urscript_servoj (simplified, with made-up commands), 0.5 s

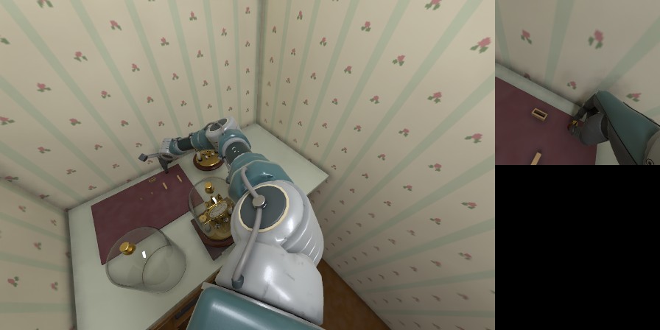R joints 62 54 -91 52 67 -27 55, 651 -476 40, 11 18 -98, 82 -57 -1, 0, tips 15 37 124, 16 58 125, 6 44 69, -10 40 61, -21 40 55. Torso joints 823. Base. Head -73 49. Camera 78 -81 701, 20 -63 -75, -95 -30 0
servoj([1.0878, 0.9457, -1.5840, 0.9161, 1.1702, -0.4657, 0.9654])
rq_move(255)
set_thumb([0.015, 0.037, 0.124])
set_index([0.016, 0.058, 0.125])
set_middle([0.006, 0.044, 0.069])
set_ring([-0.010, 0.040, 0.061])
set_little([-0.021, 0.040, 0.055])
set_torso([0.823])
set_base([0.000, 0.000, 0.0000])
set_head([-1.2660, 0.8503])

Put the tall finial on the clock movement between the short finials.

servoj([1.1708, 1.0880, -1.6047, 1.0938, 1.1644, -0.5373, 0.9805])
set_thumb([0.016, 0.044, 0.122])
set_index([0.017, 0.051, 0.123])
set_middle([0.006, 0.044, 0.066])
set_ring([-0.010, 0.041, 0.058])
set_little([-0.021, 0.040, 0.053])
set_base([0.000, 0.000, 0.0002])
